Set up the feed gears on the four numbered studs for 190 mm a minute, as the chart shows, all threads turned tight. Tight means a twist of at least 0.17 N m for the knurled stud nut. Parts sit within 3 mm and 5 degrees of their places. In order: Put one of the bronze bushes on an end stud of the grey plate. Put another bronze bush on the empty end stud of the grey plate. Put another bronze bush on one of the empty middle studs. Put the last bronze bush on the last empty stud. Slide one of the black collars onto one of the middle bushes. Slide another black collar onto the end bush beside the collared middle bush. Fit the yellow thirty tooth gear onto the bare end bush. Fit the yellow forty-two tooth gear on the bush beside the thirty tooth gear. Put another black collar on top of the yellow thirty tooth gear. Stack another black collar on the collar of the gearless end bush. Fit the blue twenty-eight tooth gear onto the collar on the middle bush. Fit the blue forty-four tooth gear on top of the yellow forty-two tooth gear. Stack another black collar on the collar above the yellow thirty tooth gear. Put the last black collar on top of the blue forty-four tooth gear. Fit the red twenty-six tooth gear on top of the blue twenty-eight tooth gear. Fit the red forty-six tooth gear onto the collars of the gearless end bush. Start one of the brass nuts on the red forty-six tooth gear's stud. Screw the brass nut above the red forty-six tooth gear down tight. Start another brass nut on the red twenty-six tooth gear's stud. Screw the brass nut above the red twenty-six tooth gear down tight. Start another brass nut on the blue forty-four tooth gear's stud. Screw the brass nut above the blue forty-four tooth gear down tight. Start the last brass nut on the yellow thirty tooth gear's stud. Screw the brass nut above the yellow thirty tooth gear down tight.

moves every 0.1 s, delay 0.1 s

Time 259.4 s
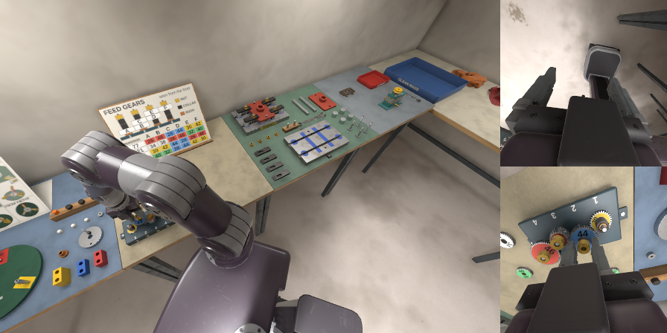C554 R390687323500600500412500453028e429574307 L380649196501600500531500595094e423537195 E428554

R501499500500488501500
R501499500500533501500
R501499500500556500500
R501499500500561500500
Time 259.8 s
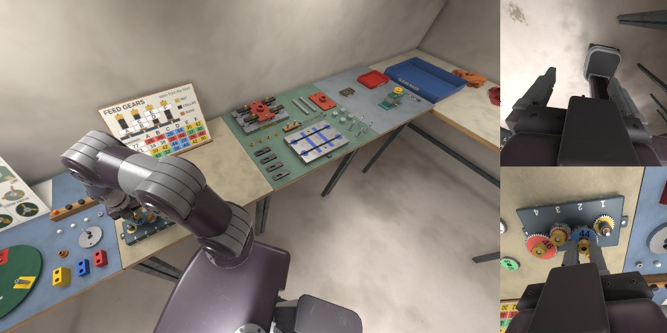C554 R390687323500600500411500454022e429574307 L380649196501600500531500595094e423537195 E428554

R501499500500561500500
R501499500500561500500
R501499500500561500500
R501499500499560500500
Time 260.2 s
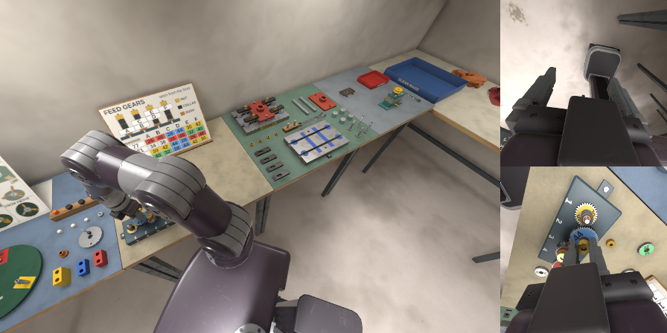C554 R390687323500600500408500540022e429574307 L380649196501600500531500595094e423537195 E428554

R501499500500560500500
R501499500500561500500
R501499500500561500500
R501499500500561500500
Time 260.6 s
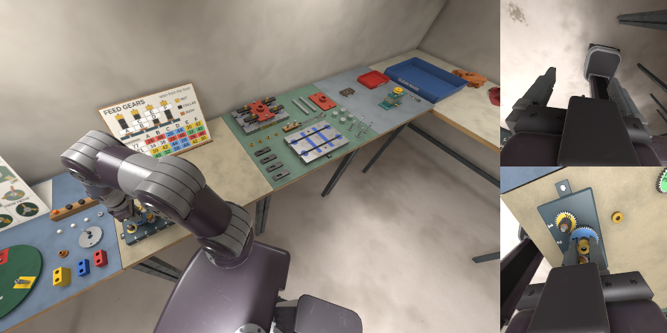C554 R390687323500600500461500592022e429574307 L380649196501600500531500595094e423537195 E428554

R501499500500561500500
R501499500500561501500
R501499500500560501500
R501499500500560500500
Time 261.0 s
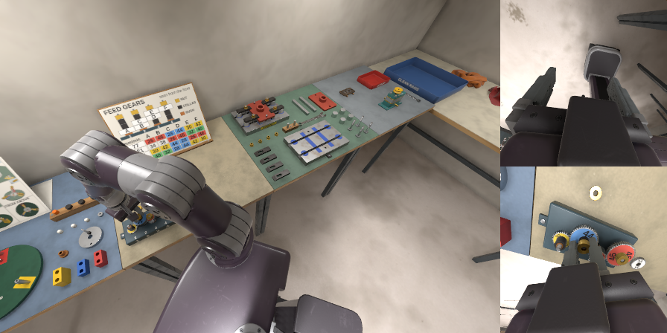C554 R390687323500600500556500583022e429574307 L380649196501600500531500595094e423537195 E428554

R501499499499561500500
R501499499499561500500e503503499 Le499500501
R501499499500561500500
R501499499500561500500
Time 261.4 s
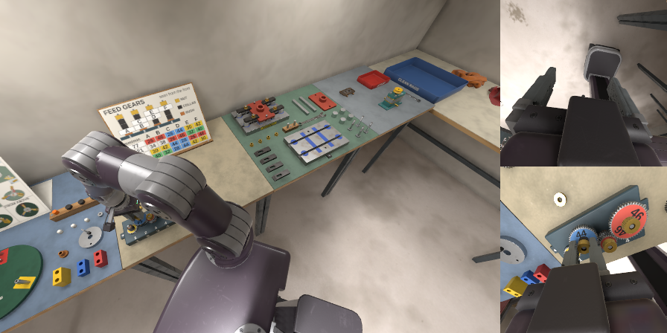C554 R390687323500600500600500510022e429574307 L380649196501600500531500595094e423537195 E428554

R501499499500561500500
R501499499500560501500
R501499500500560501500
R501499500500561500500
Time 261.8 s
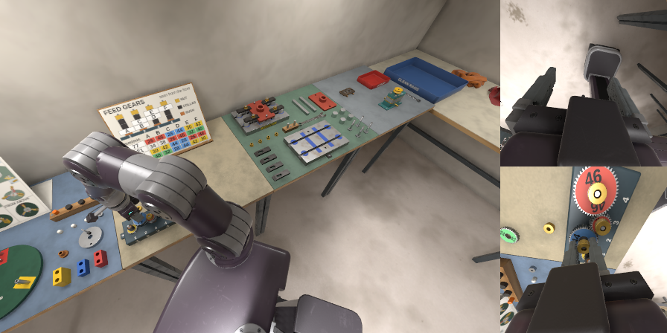C554 R390687323500600500571500430022e429574307 L380649196501600500531500595094e423537195 E428554

R501499500500561500500
R501499500500557500500
R501499500500536500500
R501499500500514500500
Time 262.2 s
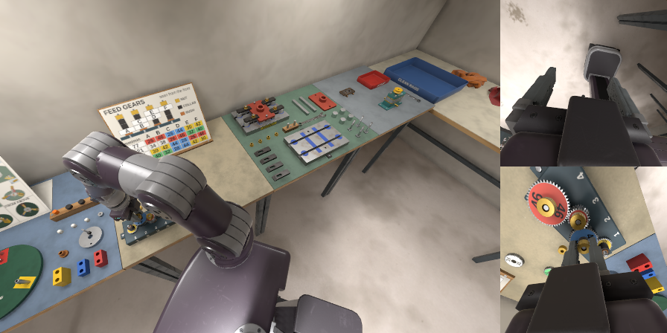C554 R390687323500600500496500400022e429574307 L380649196501600500531500595094e423537195 E428554

hold
hold
R501499500500475500510
R501499499500451500506
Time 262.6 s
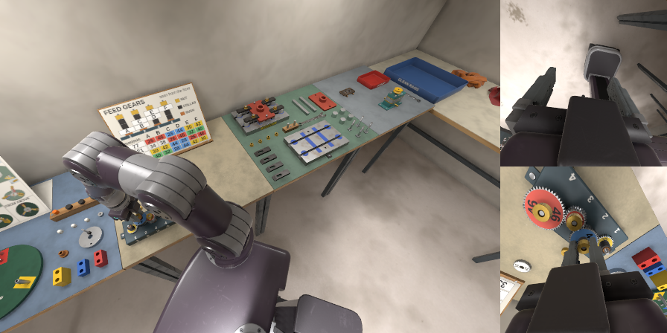C554 R390687323500600500494500400022e429574307 L380649196501600500531500595094e423537195 E428554

R501499499500440500500
R501499500500440500500
R501500500500439500500
R501500500500439500500
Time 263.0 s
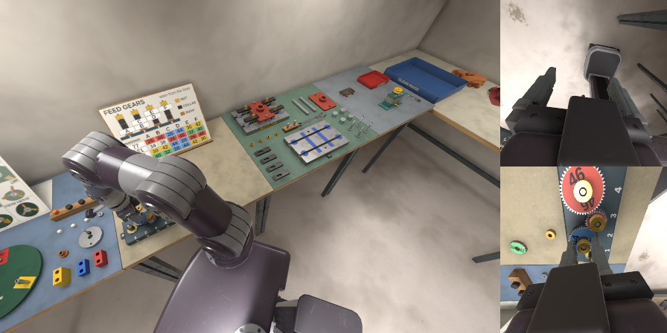C554 R390687323500600500563500423028e429574307 L380649196501600500531500595094e423537195 E428554

R501499500500439500500
R501499500500440500500
R501499500500440500500
R501499500500439500500
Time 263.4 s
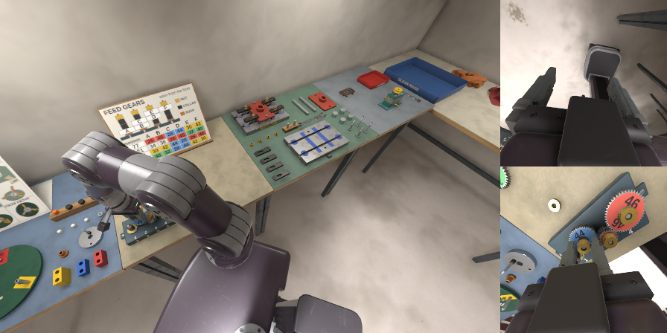C554 R390687323500600500599500510028e429574307 L380649196501600500531500595094e423537195 E428554

R501499500500439500500
R501499500500439500500
R501499500500439500500
R501499500500440500500
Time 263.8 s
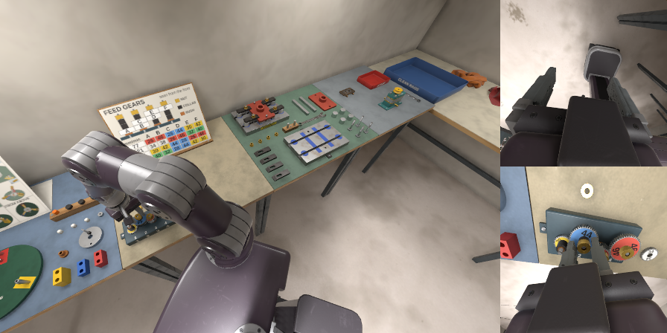C554 R390687323500600500555500584028e429574307 L380649196501600500531500595094e423537195 E428554

R501500500500440500500
R501500500500439500500
R501499500500439500500
R501499499500439500500
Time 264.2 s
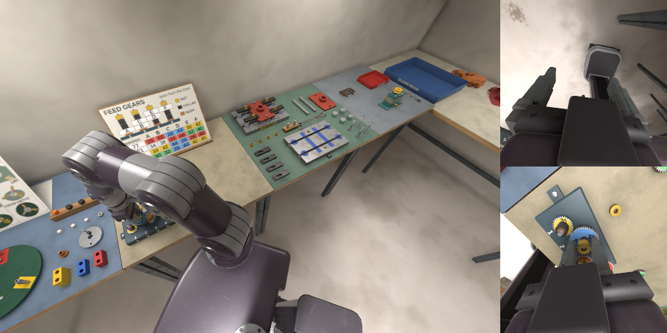C554 R390687323500600500471500596028e429574307 L380649196501600500531500595094e423537195 E428554

R501499499501439500500
R501499500501440501500
R501499500500440501500
R501499500500439500500
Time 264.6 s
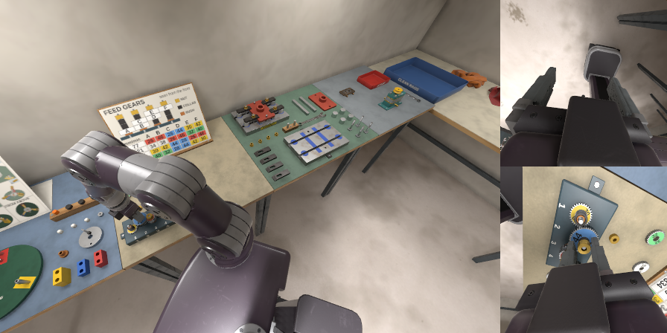C554 R390687323500600500408500539028e429574307 L380649196501600500531500595094e423537195 E428554

R501499500500439500500
R501499500500440500500
R501499500500440500500
R501499500501447501472
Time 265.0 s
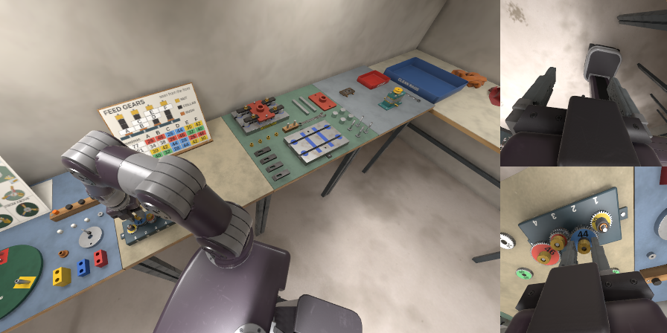C554 R390687323500600500411500454028e429574307 L380649196501600500531500595094e423537195 E428554

R501499500500488501500
R501499500500532500500
R501499500500556500500
R501499500500561500500
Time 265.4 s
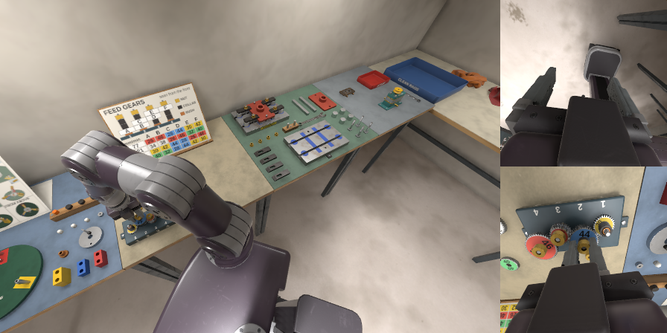C554 R390687323500600500411500454022e429574307 L380649196501600500531500595094e423537195 E428554

R501499500500561500500
R501499500500561500500
R501499500500561500500
R501499500500561500500
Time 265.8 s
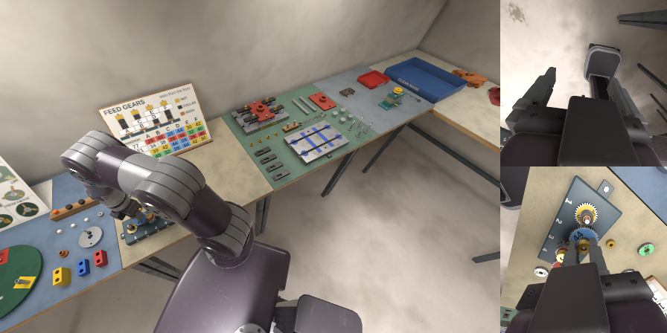C554 R390687323500600500408500539022e429574307 L380649196501600500531500595094e423537195 E428554

R501499500499561500500
R501499500499560500500e502503499 Le499501500
R501499500500560500500
R501499500500561500500
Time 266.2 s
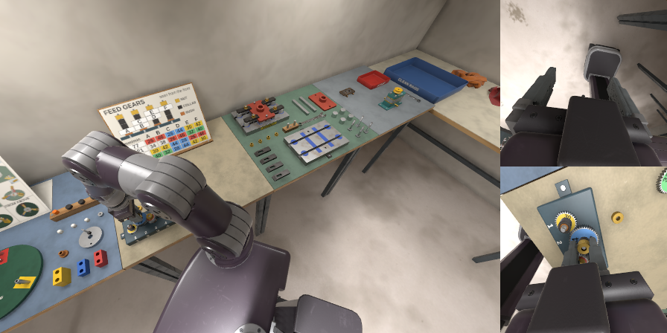C554 R390687323500600500472500596022e429574307 L380649196501600500531500595094e423537195 E428554

R501499500500561500500
R501500499500561500500
R501500499500561500500
R501500499500561500500
